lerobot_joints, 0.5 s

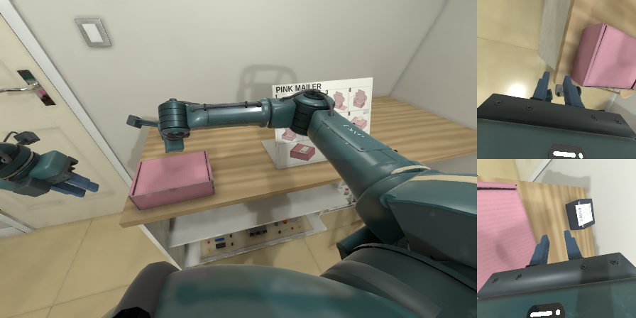R joints 88 22 -89 97 43 -72 -2, 597 -16 940, 74 13 -66, 68 -16 72, 30. L joints 76 54 -68 99 -90 83 -146, 503 216 908, 15 -30 -94, -19 -94 27, 28. Torso joints 308. Base. Head -25 42. Camera 105 -36 1243, 67 -31 -67, -42 -91 0
{"right_j1.pos": 88.4, "right_j2.pos": 22.1, "right_j3.pos": -89.0, "right_j4.pos": 96.6, "right_j5.pos": 43.3, "right_j6.pos": -71.6, "right_j7.pos": -2.2, "right_grip.pos": 28, "left_j1.pos": 76.4, "left_j2.pos": 53.6, "left_j3.pos": -68.1, "left_j4.pos": 99.4, "left_j5.pos": -89.6, "left_j6.pos": 83.5, "left_j7.pos": -145.8, "left_grip.pos": 25, "t1.pos": 307.8, "forward.pos": 0.0, "left.pos": 0.0, "turn_left.pos": 0.0, "pan.pos": -25.0, "tilt.pos": 42.0}

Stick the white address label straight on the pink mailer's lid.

{"right_j1.pos": 83.7, "right_j2.pos": 12.9, "right_j3.pos": -94.3, "right_j4.pos": 71.4, "right_j5.pos": 17.2, "right_j6.pos": -57.2, "right_j7.pos": -0.2, "right_grip.pos": 28, "left_j1.pos": 76.3, "left_j2.pos": 53.6, "left_j3.pos": -68.1, "left_j4.pos": 99.4, "left_j5.pos": -89.6, "left_j6.pos": 83.5, "left_j7.pos": -145.8, "left_grip.pos": 25, "t1.pos": 307.4, "forward.pos": -0.1, "left.pos": 0.1, "turn_left.pos": 0.0, "pan.pos": -25.0, "tilt.pos": 41.9}
